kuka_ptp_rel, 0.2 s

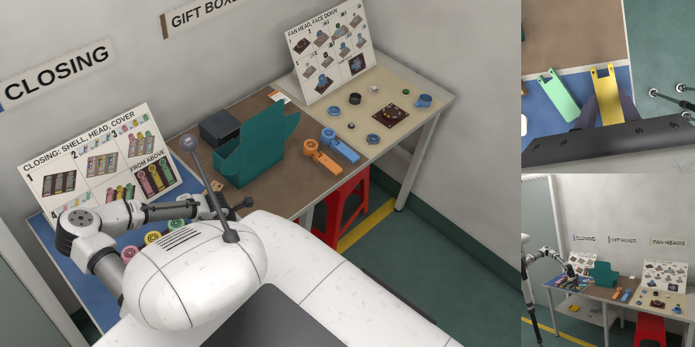R joints -6 98 112 117 -80 -50 157, 513 -389 32, -1 -31 -95, -100 3 0, 37. Torso joints 668. Base. Camera -90 165 1283, 44 -48 -76, -73 -68 1

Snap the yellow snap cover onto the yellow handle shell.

PTP_REL {A1 -3.46, A2 4.43, A3 -3.11, A4 4.25, A5 -1.31, A6 -2.45, A7 -9.17}
GRIP(0.0)
